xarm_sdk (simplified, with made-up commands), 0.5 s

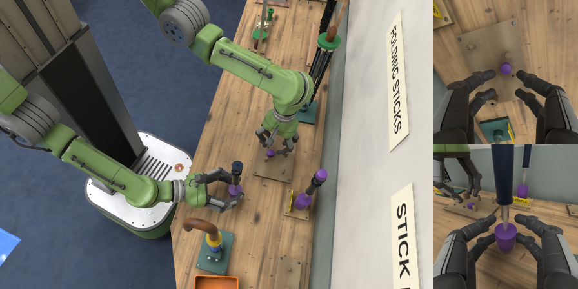R 519 -38 48, 76 57 -31, 61 -80 0, 29, tips 18 -23 147, 18 22 147, -18 23 146, -18 -23 147. L 557 151 52, 0 0 -100, -100 4 0, 33, tips 18 25 147, 18 -24 146, -18 -25 147, -18 25 147. Base. Camera 633 -322 832, -26 43 -87, 88 48 -2
right.set_servo_cartesian([518.9, -37.6, 47.9, 179.6, -71.9, 37.6])
right.set_gripper_position(195)
right.move_thumb(18.4, -22.5, 146.6)
right.move_index(18.4, 22.4, 146.6)
right.move_middle(-18.4, 22.8, 146.3)
right.move_ring(-18.4, -23.1, 146.6)
left.set_servo_cartesian([557.1, 150.7, 52.1, 179.9, -0.2, -92.5])
left.set_gripper_position(220)
left.move_thumb(18.4, 24.5, 146.8)
left.move_index(18.4, -24.1, 146.4)
left.move_middle(-18.4, -25.0, 147.0)
left.move_ring(-18.4, 25.1, 147.0)
base.move(0.0, 0.0, 0.0)

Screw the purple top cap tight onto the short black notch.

right.set_servo_cartesian([519.7, -37.7, 47.2, 179.7, -71.9, 37.0])
right.set_gripper_position(302)
right.move_thumb(18.4, -30.5, 146.6)
right.move_index(18.4, 30.4, 146.6)
right.move_middle(-18.4, 26.4, 145.0)
right.move_ring(-18.4, -25.7, 145.3)
left.set_servo_cartesian([557.4, 150.2, 29.9, 180.3, -0.1, -92.5])
left.set_gripper_position(217)
left.move_thumb(18.4, 24.6, 146.7)
left.move_index(18.4, -24.2, 146.3)
left.move_middle(-18.4, -24.7, 146.9)
left.move_ring(-18.4, 25.6, 147.0)
